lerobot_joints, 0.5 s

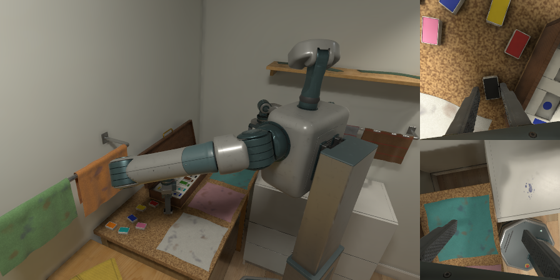R joints 42 59 -42 122 72 -105 -47, 484 -358 215, 0 0 -100, -99 -14 0, 128. L joints 69 48 -105 103 68 -65 118, 529 283 31, 0 0 -100, 83 -56 0, 40. Torso joints 882. Base. Camera -319 782 910, 66 -60 -44, -65 -75 4
{"right_j1.pos": 41.7, "right_j2.pos": 58.7, "right_j3.pos": -42.4, "right_j4.pos": 122.3, "right_j5.pos": 71.9, "right_j6.pos": -104.7, "right_j7.pos": -46.8, "right_grip.pos": 100, "left_j1.pos": 69.3, "left_j2.pos": 47.7, "left_j3.pos": -104.6, "left_j4.pos": 103.0, "left_j5.pos": 68.0, "left_j6.pos": -64.9, "left_j7.pos": 118.0, "left_grip.pos": 32, "t1.pos": 882.3, "forward.pos": 0.0, "left.pos": 0.0, "turn_left.pos": 0.0}

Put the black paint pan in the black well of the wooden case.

{"right_j1.pos": 41.7, "right_j2.pos": 58.7, "right_j3.pos": -42.4, "right_j4.pos": 122.3, "right_j5.pos": 71.9, "right_j6.pos": -104.7, "right_j7.pos": -46.8, "right_grip.pos": 100, "left_j1.pos": 68.0, "left_j2.pos": 47.1, "left_j3.pos": -104.7, "left_j4.pos": 101.6, "left_j5.pos": 67.1, "left_j6.pos": -63.8, "left_j7.pos": 117.7, "left_grip.pos": 32, "t1.pos": 882.3, "forward.pos": -0.1, "left.pos": 0.1, "turn_left.pos": 0.0}
